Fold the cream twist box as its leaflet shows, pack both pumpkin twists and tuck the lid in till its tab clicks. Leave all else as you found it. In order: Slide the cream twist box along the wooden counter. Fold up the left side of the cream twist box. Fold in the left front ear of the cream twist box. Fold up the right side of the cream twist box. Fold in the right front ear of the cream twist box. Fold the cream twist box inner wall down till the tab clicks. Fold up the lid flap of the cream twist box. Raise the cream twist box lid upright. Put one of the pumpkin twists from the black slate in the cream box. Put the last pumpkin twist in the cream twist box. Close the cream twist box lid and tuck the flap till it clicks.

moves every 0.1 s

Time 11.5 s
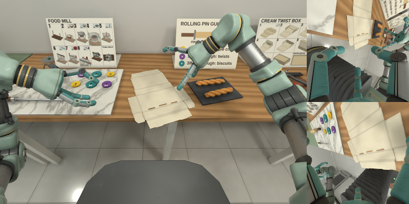C547 R525582368441579513559554440142t500391627i595555629m405555629e596567305 L445578331572564528532434568074t500545646i539477646m461477647e387600279 E500546

R484518521495520485500 L511515503482483498500
R484520521497520485500 L510516503483482497500e508503505
R484521520499521486500 L510517503483482497500e507504504
R484522519501521486500 L510518502484482497500e506504502
R485522519503522487500 L510518502484482497500e506504502
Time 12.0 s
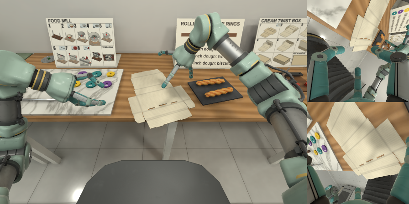C547 R520590378463590522549539422142t500391627i595555629m405555629e584562311 L449585333567569529511453587074t500545646i539477646m461477647e389602280 E500546

R485522518504521487500e459495512 L510516502486483497500e505503502
R486523518505522487500e459491511 L507511501490488498500
R487521516506520489500e462489510 L504506500
R491514510505514492500
R496507504
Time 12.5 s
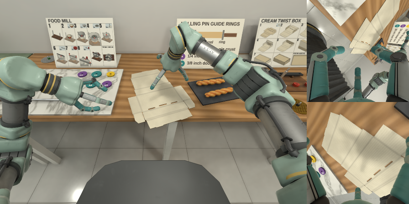C547 R515599386486593534532537413142t500391627i595555629m405555629e574559314 L451589334564571530496465593074t500545646i539477646m461477647e389603279 E500546

hold
hold
hold
hold
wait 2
L502499497
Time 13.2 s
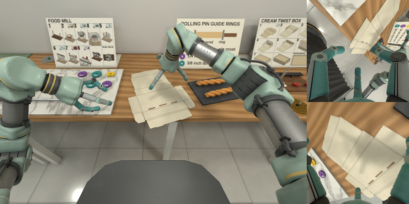C547 R515599386488593536531538413142t500391627i595555629m405555629e573558315 L451589334564571530496464593074t500545646i539477646m461477647e389603279 E500546

hold
hold
L501500498
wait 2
R501501498 L501501498
R501506498e486510502 L501506498e504506505
R501515498e486518502 L501514498e504514505
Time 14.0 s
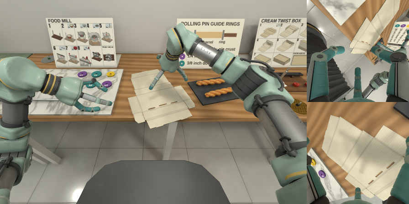C547 R515599386488593536531538413142t500391627i595555629m405555629e573558315 L451589333564571530496464593074t500545646i539477646m461477647e389603279 E500546

R501522498e486525503 L501522499e504522505
R500524498e486527503 L501524499e504524506
R500518498e486522503 L501518499e504519506
hold
hold
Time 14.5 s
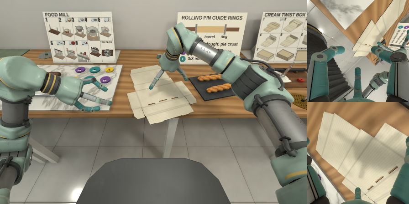C548 R515599386488593535531537413142t500391627i595555629m405555629e573558315 L451589333564571529496465593074t500545646i539477646m461477647e389603280 E500546

L501500498
hold
hold
R502511498498500500500
R503521497496501499500
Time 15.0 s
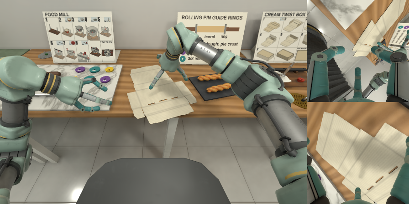C547 R515599386488593535531537413142t500391627i595555629m405555629e573558315 L451589333564571530496464593074t500545646i539477646m461477647e389603280 E500546

R503530497495501499500
R503532497495501499500
R503526497496500499500
R502519497
R501513497498500499500
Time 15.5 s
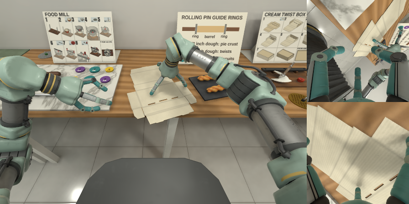C547 R516610386490595530531531410142t500391627i595555629m405555629e571563315 L451589333564571530496464593074t500545646i539477646m461477647e389603280 E500546

R501510498
R501509498
R501509498499500500500
hold
R501507496499501500500
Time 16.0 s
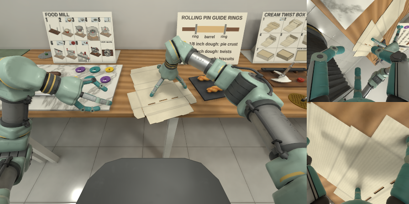C547 R516613386490596528531529409142t500391627i596555628m404555628e569564315 L451589333564571530496464593074t500545646i539477646m461477647e389603280 E500546

R500507487498504499500
R499508476496508499500e495501500
R497508465495511499500
R497508461494512499500
R497509459494512499500i499502500
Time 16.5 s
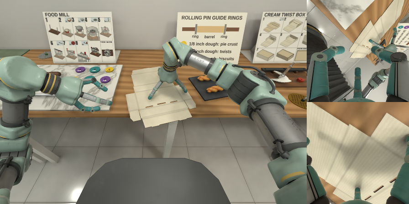C547 R515614378494597523523524405142t500391627i597554628m404554629e571562315 L451589334564571530496464593074t500545646i539477646m461477647e389603280 E500546

R497509459494512499500
R496509459494513499500i498503500m501502500
R496509459494513499500
R497508458495513499500
R497508460496512500500
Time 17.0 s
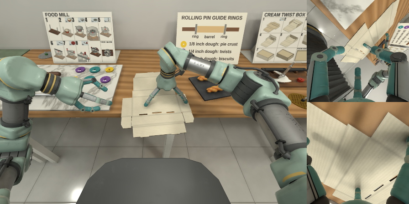C547 R513615364499599514507515401142t500391627i596555628m404555628e574562314 L451589334564571530496464593074t500545646i539477646m461477647e389603280 E500546

R498507470498509500500m501501500
R499506481i498502500
hold
hold
Ri498503500
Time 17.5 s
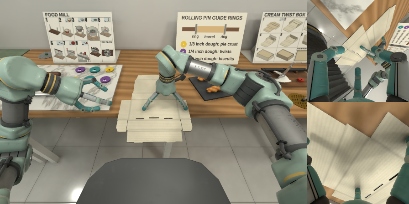C547 R513615357500599512500512401142t500391627i595554629m404555628e575563314 L451589334564571530496464593074t500545646i539477646m461477647e389603280 E500546

Rm501502500
R500507496 L505506498
R500508497 L512516499500499499500
R500509497 L519526499
Rm502501501 L523533499
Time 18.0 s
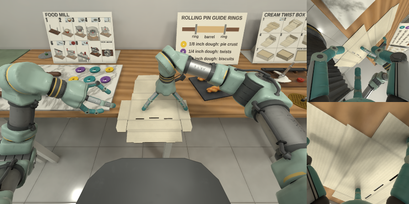C547 R513616357500599511500511401142t500391627i596556628m404556628e575563314 L455594334564571530495465593074t500545646i539477646m461477647e391606279 E500546

Ri498502500 L523535499e515521492
L521538499500499500500e513520490
L519536499
Rm503500502 L521533499
L524525499e514511499
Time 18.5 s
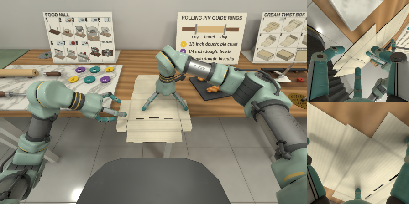C547 R513616357500599511500511401142t500391627i596556628m404556628e575563314 L463608334564571530495465593074t500545646i539477646m461477647e395614274 E500546

L526515499e513505507
Rm503500502 L523502499500500500500e510498513
L515489499e509492519
Ri498502501 L509480500
Rm503499502 L507476501
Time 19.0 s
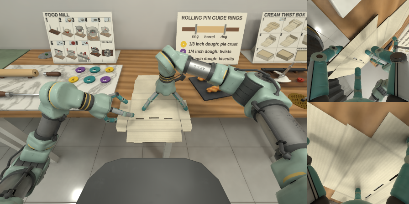C547 R513616357500599511500511401142t500391627i596556628m404556628e575563314 L469607334564571530494465593076t500545646i541476647m461477647e398614276 E500546

Ri498501501 L510476502499500501500
Rm503499502 L515477503499500503500i497502500
L520480506498500504500i494504500e510474533
L526484510499500504500i491506499e512473534
Ri496501502 L530490512499500503500i489507499e513475530
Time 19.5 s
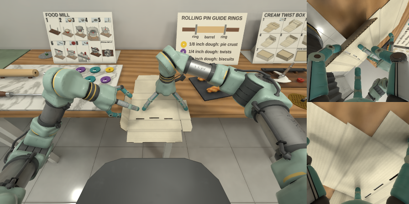C547 R513616357499599511500511401142t500391627i597556627m405555629e575564314 L476599336561574529496467594080t500545646i546473647m461477647e400606287 E500546

Ri496500503 L532496511i488508499e517484525
Rm502500501 L529501507i487508499e517493517
Ri495501503m501501501 L524506504i486508499e516499511
L517507501i486507499e511502505
Ri495500503
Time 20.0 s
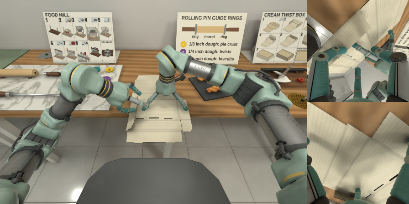C547 R513616357500599511500511401142t500391627i596556628m404556628e575564314 L485599339560575529496467594070t500545646i535482645m461477647e404601293 E500546

Ri495500503 L498499497i494501500
L483491494500501499500i496499500e485492496
Rm503499502 L470487488500503500500i498498501e475489491
Ri496500503 L461489480499507501500i501496501
Rm504499503 L465496471499509501500i503496501
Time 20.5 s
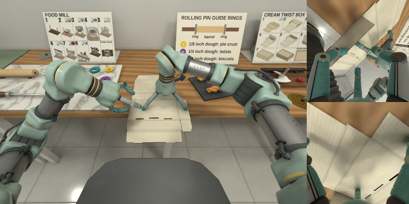C547 R513616357500599511500511401142t500391627i596556628m404555628e574563314 L476596335561575526500467594069t500545646i532481646m461477647e397598291 E500546

Rm504499503 L475506463499511501500i504496501
L490513459499510501500i505497500
Ri495499503 L503517459499509502500i505498500
L513516466499507502500
L519511478i502500500
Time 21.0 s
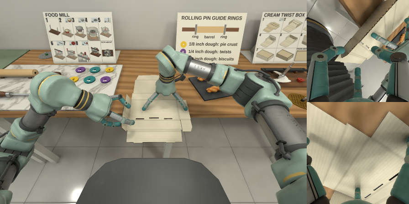C547 R513616357500599510500510401142t500391627i595555629m404555628e575564314 L473601321562576518512468594074t500545646i538477646m461477647e389600283 E500546

Ri495500503m504500502 L521505490500500500500
L519501499500494500500
Rm504501502 L517499503500489500500
L516498504500485500500
L515499506500483500500
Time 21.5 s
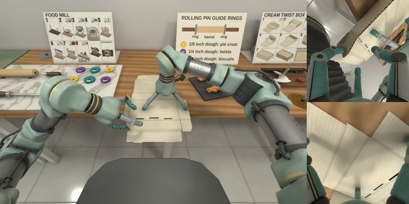C547 R513616357500599510500510401142t500391627i596555629m405555629e575563314 L480601320560576524502468595074t500545646i539477646m461477647e394602286 E500546

Ri496501503 L515499508500482500500
L514499511500481500500e516496515
Ri495501503 L514499512500480500500e513491517
L513499517500479500500e510485518
L512500524500478500500e510480520
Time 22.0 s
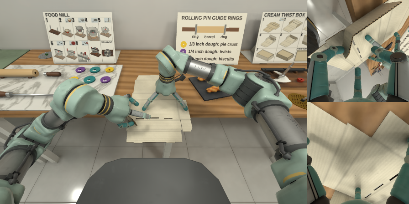C547 R513616357499599511500511401142t500391627i597556628m405555629e575564314 L485601326551577539477469592074t500545646i539477646m461477647e400598292 E500546

Ri494500504m502501501 L509501531500479500500e509481518
Ri494500504 L505502535500481500500i500502500e506482515
L500503533500484500500e502485510
Ri494500504 L495503527501488500500e499490505
Rm503500502 L493503520501492500500e497495501
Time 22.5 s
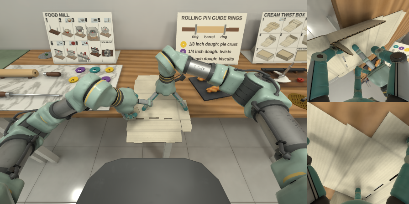C547 R513616357500599511499511401142t500391627i596556628m404556628e574563314 L485602339541577550456469584074t500545646i539477646m461477647e401590298 E500546

Ri494499504 L492503513e495498498
L494503508e495500497
hold
L500496498500499500500
R500508497 L504485492500497500500e504485509
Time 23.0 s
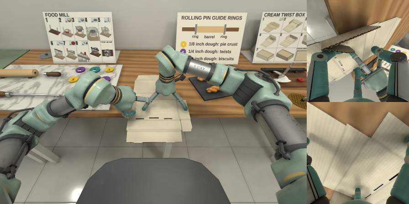C547 R513616357500599511499511401142t500391627i595555629m404555628e575563314 L483602342539577551454468583074t500545646i539478646m461477647e399588298 E500546

L505475487499498501500e502470514
Rm504500502 L503468484498500502500e500461515
L497467483495504504500e499461512
L490467483493508506500e495467507
L489473486493509506500i500499500
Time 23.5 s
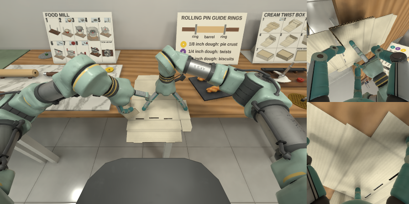C547 R513616357500599511499511401142t500391627i596555629m405555629e575563314 L482590336537580546458470586074t500545646i539478646m461477647e398573303 E500546

L492483491495507504500
hold
hold
Ri494501503
hold
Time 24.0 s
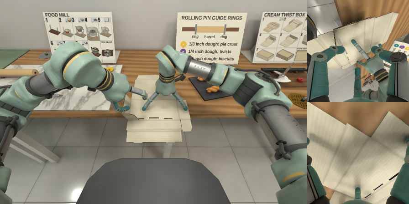C547 R513616357500599510499510401142t500391627i595555629m405555629e575563314 L480587334537583542463472589074t500545646i539477646m461477647e397569303 E500546

hold
Rm502501501 L501500498
R500503497t500509507i490495507m510496506 Lt500508500i508496500m492496500
R500493497t500512510i488494509m512494509 Lt500517500i515492500m485492500
R501483497t500511510i488494509m512494509 Lt500523500i521488500m479488500
R502476498503500501500t500512509i488494508m511494508 Lt500527500i523487500m477487500
R505471496503500502500t500513509i491495507m509495507 L500500500499501502500t500521500i519489500m482490500
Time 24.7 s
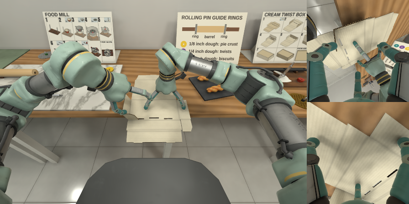C547 R513612356500599512499512401142t500404638i584549637m415549637e575561314 L480587334537583542463472589121t500569647i559466647m441466647e397568303 E500546

R508469493503499505500t500514508i490494507m510494507 L498500503496502505500t500510500m488493499
R513473490503499507500t500510506i490494508m511494508 L497501506493504508500t500505500
R517477488503498509500t500508503i490494506m511494506 L497501508492505509500t500503500i501499500
R519483487503498510500t500506501i490494504m510494504e527512490 L496501509491505510500t500502500
R520488486503498510500t500506500i489493502m510494502 L496502510492505510500
